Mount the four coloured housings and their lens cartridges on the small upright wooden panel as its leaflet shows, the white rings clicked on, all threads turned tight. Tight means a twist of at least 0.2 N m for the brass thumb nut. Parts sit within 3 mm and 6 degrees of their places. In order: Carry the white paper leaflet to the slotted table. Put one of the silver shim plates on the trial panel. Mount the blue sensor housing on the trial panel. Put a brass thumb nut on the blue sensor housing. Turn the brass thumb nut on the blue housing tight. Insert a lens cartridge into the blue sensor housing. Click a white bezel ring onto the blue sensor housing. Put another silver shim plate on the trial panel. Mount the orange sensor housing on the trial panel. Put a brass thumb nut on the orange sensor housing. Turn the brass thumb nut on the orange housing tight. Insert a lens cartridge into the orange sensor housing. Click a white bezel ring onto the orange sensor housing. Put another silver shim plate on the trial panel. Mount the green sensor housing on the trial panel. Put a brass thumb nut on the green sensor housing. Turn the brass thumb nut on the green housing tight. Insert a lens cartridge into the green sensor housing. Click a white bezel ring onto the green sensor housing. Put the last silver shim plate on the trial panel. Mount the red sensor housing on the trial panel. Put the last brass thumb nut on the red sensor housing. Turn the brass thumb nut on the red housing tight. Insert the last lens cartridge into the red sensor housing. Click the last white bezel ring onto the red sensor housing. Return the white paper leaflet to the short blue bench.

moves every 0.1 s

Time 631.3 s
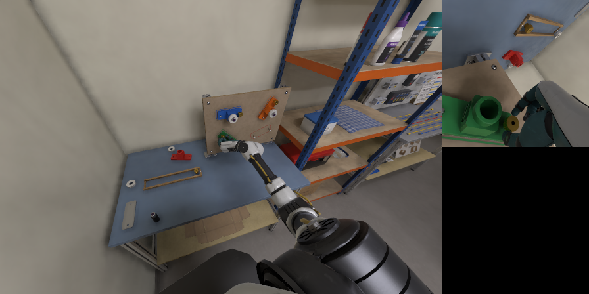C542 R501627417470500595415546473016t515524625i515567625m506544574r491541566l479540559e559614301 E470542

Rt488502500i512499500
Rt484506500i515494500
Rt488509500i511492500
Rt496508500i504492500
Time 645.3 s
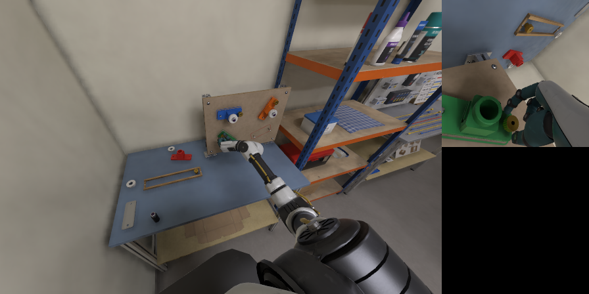C542 R501627417470500595415546474006t498531625i531560625m506544574r491541566l479540559e559614301 E470542

Rt504508500i497492499
Rt507508499i495492498
Rt507505500i496496499
Rt507504500i496497499
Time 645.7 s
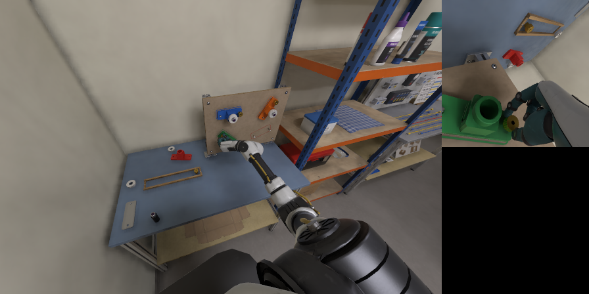C542 R501627417470500595415546474001t501534625i528556625m506544574r491541566l479540559e558614301 E470542

Rt508503500i496498499
Rt509503499i495498498
Rt510503499i494498498
Rt510504498i493497498
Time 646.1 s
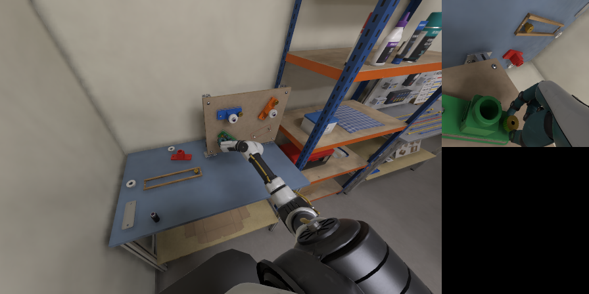C542 R501627417470500595415546474007t506530625i523560625m506544574r491541566l479540559e558614301 E470542

Rt511505498i494496498
Rt510506498i495495498
hold
Rt504500500i498502500
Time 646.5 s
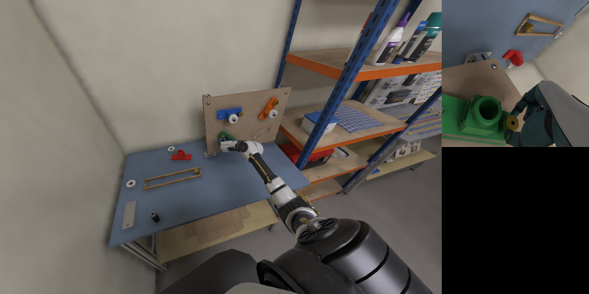C542 R501627417470500595415546473011t514527625i516562625m506544574r491541566l479540559e558614301 E470542

Rt503497500i499505500
Rt502496500i499505500
Rt496497500i503504500
Rt489501500i510500500
